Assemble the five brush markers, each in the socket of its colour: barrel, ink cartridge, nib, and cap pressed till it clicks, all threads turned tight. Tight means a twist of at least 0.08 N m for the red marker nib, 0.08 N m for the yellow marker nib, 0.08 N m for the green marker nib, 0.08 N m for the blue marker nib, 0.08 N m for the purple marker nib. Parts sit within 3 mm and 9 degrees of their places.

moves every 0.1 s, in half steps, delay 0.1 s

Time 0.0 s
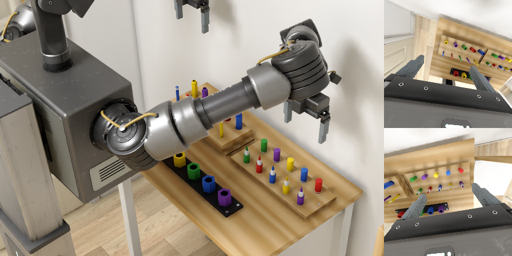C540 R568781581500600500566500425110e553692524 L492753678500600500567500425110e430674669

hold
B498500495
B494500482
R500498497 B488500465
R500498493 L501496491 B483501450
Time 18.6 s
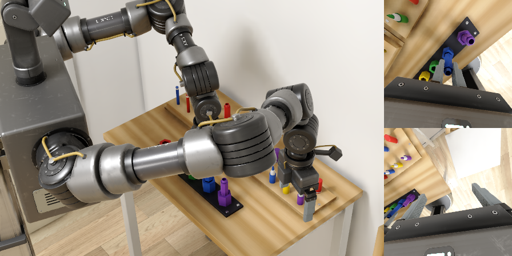C540 R555781515500600500537500407110e522692467 L502807577500600500464500407019e478711627

L500544500
L500540500
L500526500
L500512500
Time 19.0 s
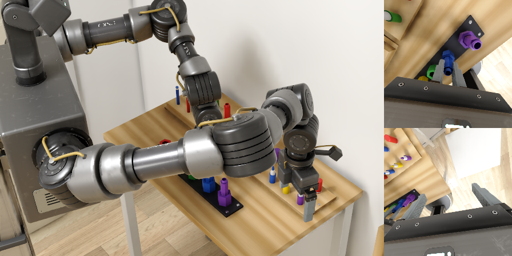C540 R555781515500600500537500407110e522692467 L502815577500600500464500407019e479717626

hold
hold
hold
L500500500500500500515
hold
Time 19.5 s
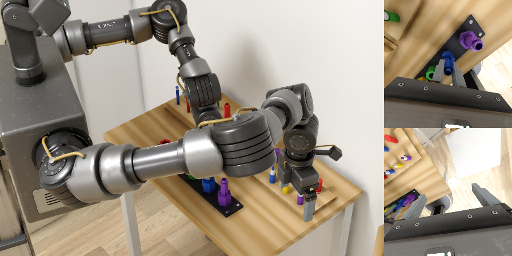C540 R555781515500600500537500407110e522692467 L502816577500600500464500407019e479718626

hold
hold
hold
hold
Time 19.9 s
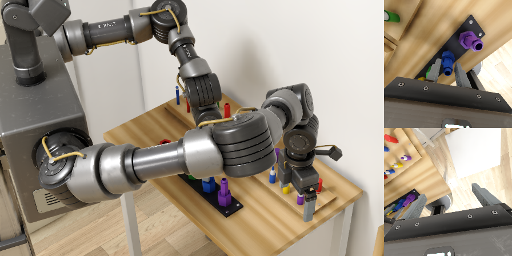C540 R555781515500600500537500407110e522692467 L502816577500600500464500407034e479718626

L498494501
L498482501
L500460500
L500434500e493448504
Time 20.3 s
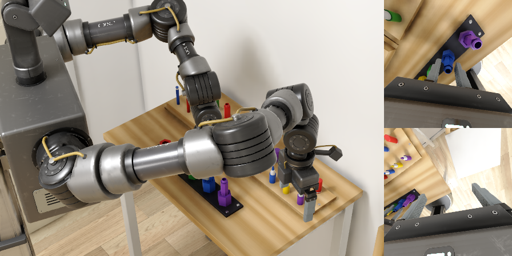C540 R555781515500600500537500407110e522692467 L502813577500600500464500407034e479718626

L500430508e489442511
L501446525
L504472553
L507490585
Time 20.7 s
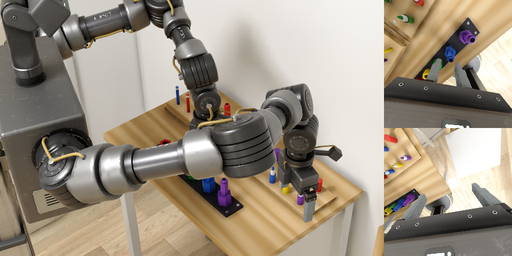C540 R555781515500600500537500407110e522692467 L502801580500600500464500407034e477708629

L508500606
L510500615
L508500614e463492575
L507500616e460490570
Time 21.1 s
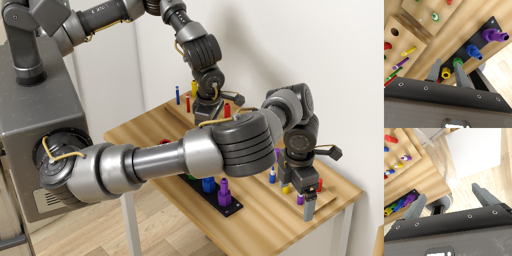C540 R555781515500600500537500407110e522692467 L504801602500600500464500407034e471707644

L510498615e459492565
L509498617e461498560
L508500619e459498557
L509500617e461500551
